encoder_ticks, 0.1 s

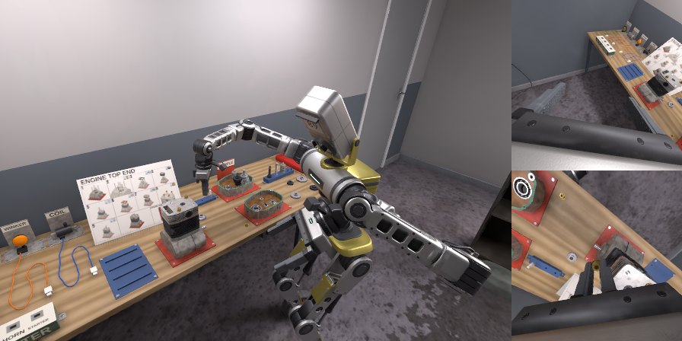R joints 108 38 -103 83 -76 91 -119, 509 -211 252, -1 0 -100, 31 95 0, 13. L joints 67 101 -33 128 -84 63 24, 404 347 421, 80 -17 -58, -21 -98 0, 110. Torso joints 389. Base. Camera 612 797 893, -27 -84 -47, -96 29 4
3274,2485,881,2987,1184,3080,692,13,2814,3193,1677,3502,1088,2767,2319,110,389,0,0,2048

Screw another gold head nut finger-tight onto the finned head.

3252,2369,913,2830,1180,3111,410,0,2814,3193,1677,3502,1089,2766,2318,110,389,0,0,2048
